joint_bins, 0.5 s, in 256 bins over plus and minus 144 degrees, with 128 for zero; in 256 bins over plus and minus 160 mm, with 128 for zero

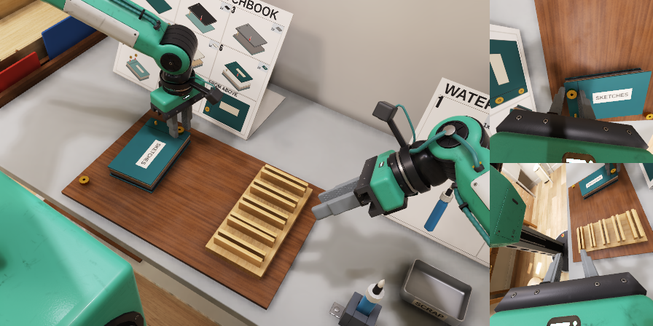R joints 110 62 -113 109 -35 76 -55, 465 -224 215, -39 62 -68, 91 15 -39, 36. L joints 107 32 -123 102 99 -64 145, 575 160 57, 0 1 -100, -99 16 0, 26. Torso joints 559. Base. Camera 44 -311 771, 57 32 -76, 56 -83 7

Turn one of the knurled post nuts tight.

128 128 128 128 128 128 128 84 128 128 128 128 128 128 128 35 128 128 128 128
